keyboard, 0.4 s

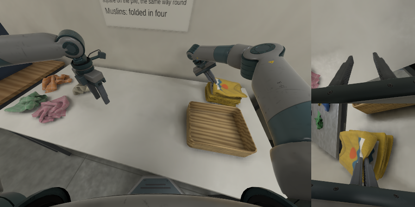R 408 462 601, 69 70 -19, -68 71 16, 5. L -273 394 374, 0 100 0, 86 0 -51, 58. Base. Head 0 49. Camera 581, 0 75 66, 100 0 0

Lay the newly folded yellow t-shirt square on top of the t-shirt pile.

R> a8 f18 w2 z2
